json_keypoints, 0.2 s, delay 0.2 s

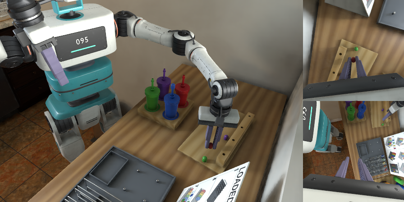R 360 -156 1228, 0 18 -98, 100 -1 0, 36. L 631 248 914, 0 0 -100, -70 -71 0, 17. Base. Camera 956 -281 1578, -63 47 -62, 60 80 1
{"right": {"points": [359.1, -177.4, 1346.3, 331.5, -155.7, 1228.2, 387.6, -156.3, 1228.3]}, "left": {"points": [631.2, 248.4, 1033.7, 618.1, 235.0, 913.8, 644.0, 261.2, 913.7]}, "base": [0.0, 0.0, 0.000]}

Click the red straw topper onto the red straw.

{"right": {"points": [359.1, -177.4, 1346.4, 331.4, -155.7, 1228.2, 387.6, -156.2, 1228.4]}, "left": {"points": [597.7, 262.0, 1094.0, 590.4, 254.8, 974.0, 604.3, 269.3, 974.0]}}
